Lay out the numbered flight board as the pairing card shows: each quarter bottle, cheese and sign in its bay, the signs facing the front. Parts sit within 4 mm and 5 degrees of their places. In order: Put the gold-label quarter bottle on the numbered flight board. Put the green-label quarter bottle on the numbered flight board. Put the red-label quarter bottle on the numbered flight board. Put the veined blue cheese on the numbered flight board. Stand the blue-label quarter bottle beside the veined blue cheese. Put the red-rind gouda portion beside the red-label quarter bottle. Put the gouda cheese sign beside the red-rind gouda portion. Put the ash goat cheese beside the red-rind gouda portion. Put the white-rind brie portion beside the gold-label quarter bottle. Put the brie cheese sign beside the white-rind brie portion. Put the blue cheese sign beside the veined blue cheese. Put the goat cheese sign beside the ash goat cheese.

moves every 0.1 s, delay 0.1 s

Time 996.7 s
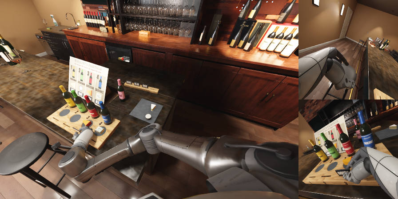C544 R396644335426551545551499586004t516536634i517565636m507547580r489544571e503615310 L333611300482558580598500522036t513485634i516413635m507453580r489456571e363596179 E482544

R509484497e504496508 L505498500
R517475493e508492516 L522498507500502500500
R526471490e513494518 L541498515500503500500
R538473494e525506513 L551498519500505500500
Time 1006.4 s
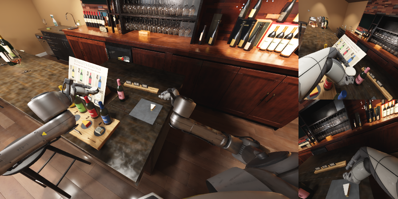C544 R517615382435557549560501580004t516536634i517565636m507547580r489544571e604622297 L415591364549557566580500440018t515473634i516426635m507453577r489456568e360596253 E482544

L445499497499492500500e484488474
L444499497500492501500e486488475
L444500497500492501500e487488476
L446507496500492501500e490493476
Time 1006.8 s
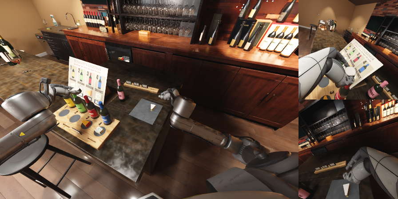C544 R517616382435557549560501580004t516536634i517565636m507547580r489544571e604622297 L394591363542558570586500448018t515473634i516426635m507453577r489456568e354591242 E482544

L450515496500492501500e495499479
L459530497500494501500e501510481
L470542498500496500500e506519484
L482551498e511527488
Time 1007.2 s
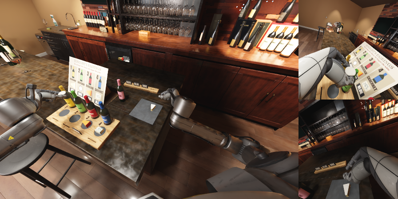C544 R517616382435557549561501580004t516536634i517565636m507547580r489544571e605622297 L377602363536558573589500455018t515473634i516426635m507453577r489456568e353594233 E482544

L490554498e515530490
L495556499500499500500e517532492
L496556499e519532494
L496556498e521532495
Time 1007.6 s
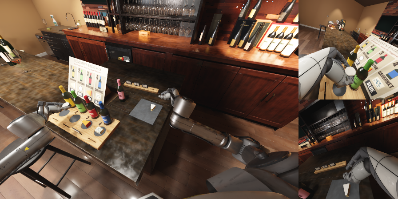C544 R517615382435557549561501580004t516536634i517565636m507547580r489544571e604622297 L373628363536559573590500456018t515473634i516426635m507453577r489456568e359606229 E482544

L496552498e521528496
L498533498
L499512499
L500500499
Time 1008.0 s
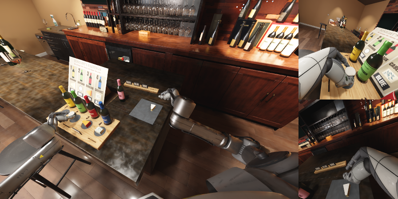C544 R517616382435557549561501580004t516536634i517565636m507547580r489544571e605622297 L372640362535558573590500456018t515473634i516426635m507453577r489456568e365614227 E482544

hold
hold
hold
L501498499
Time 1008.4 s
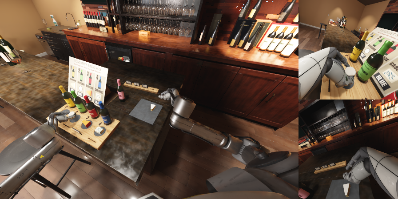C544 R517616382435557549561501580004t516536634i517565636m507547580r489544571e604622297 L372640363535559573590500456018t515473634i516426635m507453577r489456568e365614227 E482544

L502498500
hold
hold
hold
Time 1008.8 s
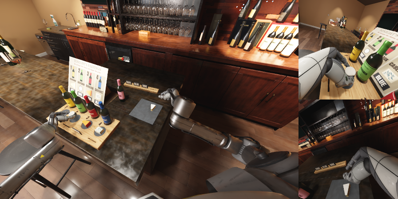C544 R517616382435557549561501580004t516536634i517565636m507547580r489544571e604622297 L372640363535559573590500456018t515473634i516426635m507453577r489456568e365614227 E482544

L501504499493500504500
L501510499486500507500
L501512499489500506500
L501512499495500503500
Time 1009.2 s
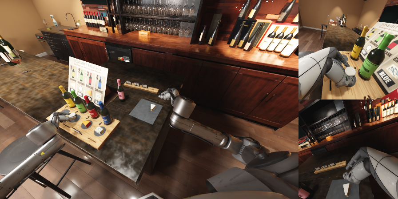C544 R517616382435557549561501580004t516536634i517565636m507547580r489544571e604622297 L372644363531569565590501457018t515473634i516426635m507453577r489456568e362610231 E482544

L501509498
L501503498t500498500
R501499498 L500500499t500501500i500499500m500500501r500500501
Lt499504500i500495500m500500502r500500502
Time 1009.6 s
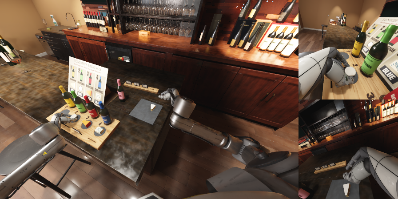C544 R517616382435557549561501580004t516536634i517565636m507547580r489544571e604622297 L372646363531570564590501456019t515474634i516425635m507453577r489456569e363611231 E482544

Lt499507500i500492500m500500502r500500503
Lt499506500m500500502
Li500496500
hold
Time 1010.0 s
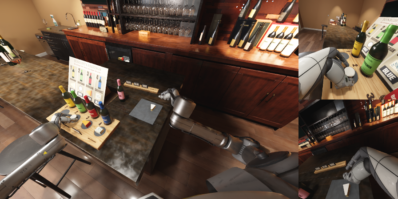C544 R517616382435557549561501580004t516536634i517565636m507547580r489544571e605622296 L372646363531570564590501456029t513481634i516417635m507453580r489456571e363611232 E482544

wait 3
Lt501496500i500503500
Lt501494500i500505500
Li500505500
Lt501496500i500505500
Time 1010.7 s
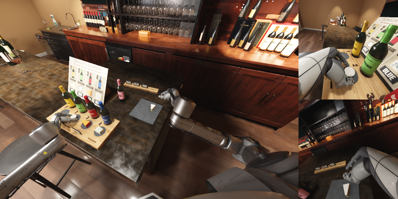C544 R517616382435557549561501580004t516536634i517565636m507547580r489544571e605622296 L372646363531570564590501456022t514476634i516422635m507453580r489456571e363611231 E482544

Lt499500500i500502500
Lt500499500i500502500m500500499r500500499
Li500502500m499500501r500501500
Lm499500500r500500499
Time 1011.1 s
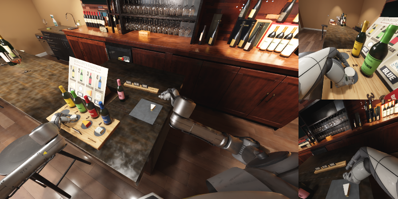C544 R517616382435557549561501580004t516536634i517565636m507547580r489544571e605622296 L372646363531570564590501456020t514475634i516424636m507453580r489457571e363611231 E482544

Li500502500m500500499r500500499
L501497499t500498500i500503500r500499498
Lm500500498
L501497501
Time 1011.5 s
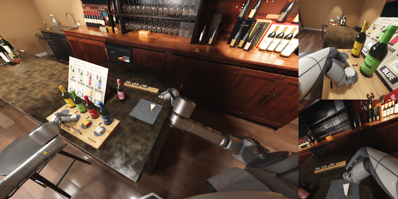C544 R517616382435557549561501580004t516536634i517565636m507547580r489544571e605622296 L372646363531570564590501457019t514474634i516425636m507453578r489456569e363611232 E482544

L501499501t500497500i500503499r500500499
L501501500
L501502499t500498500i500501500
Lt500502500i500497500m500500501r500500501
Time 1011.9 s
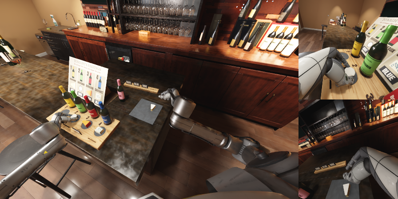C544 R517616382435557549561501580004t516536634i517565636m507547580r489544571e604622296 L372646363531570564590501456018t515474634i516426636m507453577r489456568e364611232 E482544

Lt499506500i500493500m500500502r500500502
Lt499507500i500492500m500500503r500500503
hold
hold
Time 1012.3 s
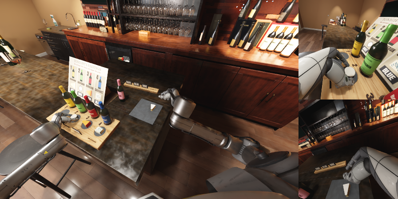C544 R517616382435557549561501580004t516536634i517565636m507547580r489544571e605622296 L372647363531570564590501456029t513481634i517417636m507453580r489456572e364612232 E482544

hold
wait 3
Rt499496500i499503500 L499493496e494493500
R501502499501499500500t499493500i500507500 L497485492
R502515501501494500500t498490500i499510500 L493476484
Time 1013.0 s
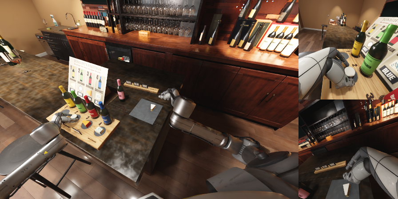C544 R517616382435557549560501580006t516534634i517567636m507547580r489544571e605622296 L372645362530570565590501457029t513481634i517417636m507453580r489456572e362609231 E482544

R503531503501488500500t498489500i499511500 L491472478
R504540504500485501500t498489500i499511500e522491483 L494478483
R505541504500484501500t498489500i500511500
R505542505501484501500t498490500i500511500
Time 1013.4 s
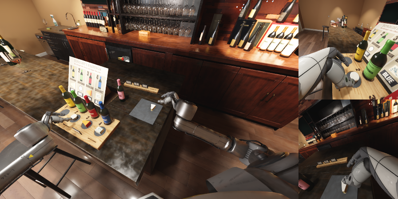C544 R517628384427557538547500588026t514521634i516580636m507547580r489544571e612620290 L369636356530570565590501457029t513481634i517417636m507453580r489456572e357604226 E482544

R504539506501485501500 L500500501
R503525503500490501500
hold
hold
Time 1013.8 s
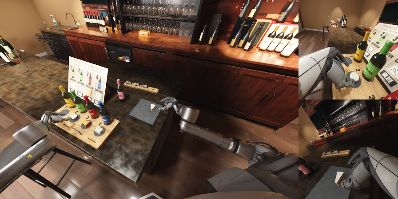C544 R518641385421556525531500595039t512513634i516589636m507547580r489544571e615618287 L369636356531570564590501456029t513481634i517417636m507453580r489456572e357604225 E482544

hold
hold
hold
R501500500 L500500500
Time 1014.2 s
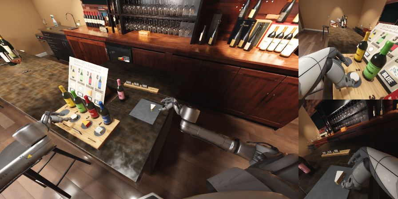C544 R518641385421556526531500595039t512513634i516589636m507547580r489544571e615618288 L369636356531570564590501456029t513481634i517417636m507453580r489456572e357604226 E482544

R502500500 L500500499
hold
hold
hold
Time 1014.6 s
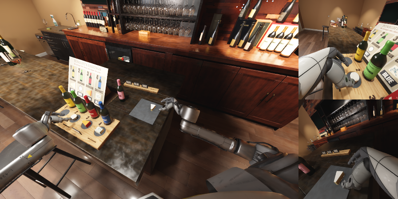C544 R519641385421556526531500595039t512513634i516589636m507547580r489544571e615618288 L369636356531570564590501456029t513481634i517417636m507453580r489456572e357604226 E482544

R486508502
R473517506500499500500i500499500e474517512
R468519508e470519513
R474516507e474516510
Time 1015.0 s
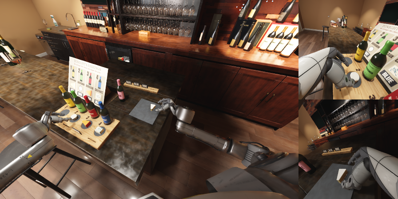C544 R509647388421556525530500595039t512513634i516589636m507547580r489544571e607623291 L369636356530570564590501457029t513481634i517417636m507453580r489456572e357604226 E482544

R481512504e479513506
R488508502e485508504
R494503501e491504503
Re496502502
